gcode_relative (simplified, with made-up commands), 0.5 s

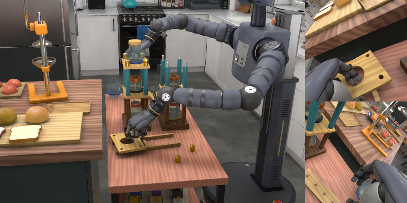R 606 -142 204, 0 0 -100, 94 35 0, 35, tips 15 22 124, 24 72 126, 6 72 125, -10 40 66, -21 39 60. L 694 334 38, 3 -20 -98, -99 -16 0, 30, tips 15 -24 124, 24 -69 125, 6 -68 126, -10 -40 66, -22 -39 60. Base. Camera 865 1621 699, -17 -92 -36, -98 18 0

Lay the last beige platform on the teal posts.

T1 G91 G1 X0.0 Y0.0 Z0.0 A0.0 B0.0 C0.0 S35.3
T2 G91 G1 X0.4 Y0.3 Z-8.1 A0.0 B0.0 C0.0 S7.9
T2 M100 (thumb) 0.2 -0.6 0.2
T2 M100 (index) 0.0 6.1 0.1
T2 M100 (middle) 0.0 4.6 -0.3
